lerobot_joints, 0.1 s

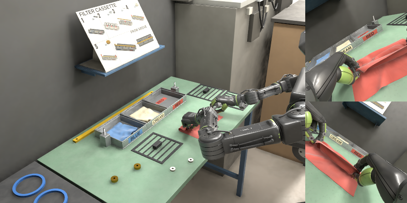R joints 34 54 -61 125 -7 -57 80, 499 -164 25, 49 16 -86, 86 4 50, 0, tips 15 45 121, 23 55 124, 6 54 123, -10 43 56, -22 42 51. L joints 74 35 -93 103 28 -49 80, 550 30 25, 18 -26 -95, -94 23 -24, 0, tips 16 -44 122, 24 -57 125, 5 -56 124, -10 -43 56, -22 -42 51. Torso joints 366. Base. Camera -1 1255 915, 47 -74 -48, -86 -51 -5
{"right_j1.pos": 34.4, "right_j2.pos": 53.7, "right_j3.pos": -60.9, "right_j4.pos": 124.6, "right_j5.pos": -7.0, "right_j6.pos": -56.8, "right_j7.pos": 79.7, "right_grip.pos": 0, "right_thumb_x.pos": 14.6, "right_thumb_y.pos": 44.9, "right_thumb_z.pos": 121.4, "right_index_x.pos": 22.6, "right_index_y.pos": 55.5, "right_index_z.pos": 124.2, "right_middle_x.pos": 6.0, "right_middle_y.pos": 53.5, "right_middle_z.pos": 123.2, "right_ring_x.pos": -9.8, "right_ring_y.pos": 42.8, "right_ring_z.pos": 55.7, "right_little_x.pos": -21.8, "right_little_y.pos": 41.6, "right_little_z.pos": 51.0, "left_j1.pos": 74.5, "left_j2.pos": 34.9, "left_j3.pos": -92.9, "left_j4.pos": 103.4, "left_j5.pos": 28.2, "left_j6.pos": -49.4, "left_j7.pos": 80.0, "left_grip.pos": 0, "left_thumb_x.pos": 15.7, "left_thumb_y.pos": -43.7, "left_thumb_z.pos": 122.0, "left_index_x.pos": 23.9, "left_index_y.pos": -57.0, "left_index_z.pos": 124.6, "left_middle_x.pos": 5.4, "left_middle_y.pos": -55.7, "left_middle_z.pos": 123.9, "left_ring_x.pos": -10.1, "left_ring_y.pos": -42.8, "left_ring_z.pos": 56.0, "left_little_x.pos": -21.7, "left_little_y.pos": -41.6, "left_little_z.pos": 51.1, "t1.pos": 365.9, "forward.pos": 0.0, "left.pos": 0.0, "turn_left.pos": 0.0}

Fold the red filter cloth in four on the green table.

{"right_j1.pos": 33.0, "right_j2.pos": 54.0, "right_j3.pos": -60.9, "right_j4.pos": 126.0, "right_j5.pos": -8.4, "right_j6.pos": -57.6, "right_j7.pos": 80.3, "right_grip.pos": 0, "right_thumb_x.pos": 17.7, "right_thumb_y.pos": 63.1, "right_thumb_z.pos": 112.6, "right_index_x.pos": 21.2, "right_index_y.pos": 45.2, "right_index_z.pos": 120.0, "right_middle_x.pos": 5.4, "right_middle_y.pos": 44.7, "right_middle_z.pos": 118.9, "right_ring_x.pos": -10.7, "right_ring_y.pos": 42.5, "right_ring_z.pos": 55.8, "right_little_x.pos": -21.4, "right_little_y.pos": 41.4, "right_little_z.pos": 51.4, "left_j1.pos": 73.8, "left_j2.pos": 35.7, "left_j3.pos": -92.7, "left_j4.pos": 105.3, "left_j5.pos": 27.1, "left_j6.pos": -50.4, "left_j7.pos": 80.7, "left_grip.pos": 0, "left_thumb_x.pos": 17.8, "left_thumb_y.pos": -64.3, "left_thumb_z.pos": 111.9, "left_index_x.pos": 21.6, "left_index_y.pos": -46.1, "left_index_z.pos": 120.1, "left_middle_x.pos": 5.2, "left_middle_y.pos": -45.2, "left_middle_z.pos": 118.7, "left_ring_x.pos": -10.6, "left_ring_y.pos": -42.5, "left_ring_z.pos": 56.2, "left_little_x.pos": -21.3, "left_little_y.pos": -41.6, "left_little_z.pos": 51.0, "t1.pos": 365.9, "forward.pos": 0.2, "left.pos": 0.1, "turn_left.pos": 0.0}
